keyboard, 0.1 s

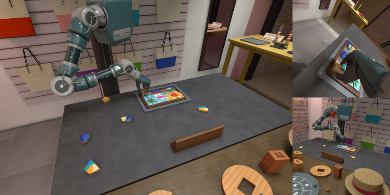R -33 518 814, -1 100 1, 89 1 45, 15, tips 15 26 125, 15 67 126, 7 45 65, -10 42 57, -22 42 52. Base. Camera 562, -2 58 82, 100 3 0

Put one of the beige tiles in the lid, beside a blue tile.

> x15
